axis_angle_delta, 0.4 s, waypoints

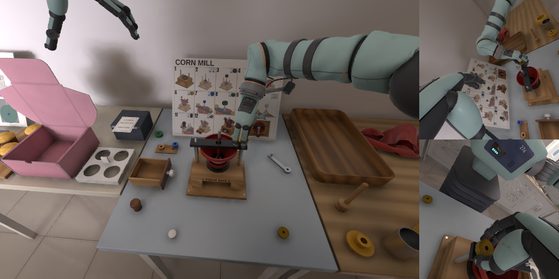R 527 -83 173, 0 -1 -100, -87 50 -1, 20, tips 12 23 104, 21 55 105, 5 55 105. L 516 199 410, 1 0 -100, -50 87 0, 81, tips 13 25 95, 18 -104 95, 3 -104 96. Base. Camera 182 2 499, 73 1 -69, 1 -100 0

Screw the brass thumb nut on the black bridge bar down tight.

right position: -0.1 -0.1 0.2; rotation: 0.05 -0.01 -1.00 15.4; gripper: 0.5; thumb: 0.2 1.7 -0.6; index: -0.2 -0.9 -0.3; middle: 0.0 -0.7 -0.3
left position: 0.0 -0.1 0.0; thumb: 0.0 0.0 0.0; index: 0.0 0.0 0.0; middle: 0.0 0.0 0.0
base: 0.0 0.0 0.0
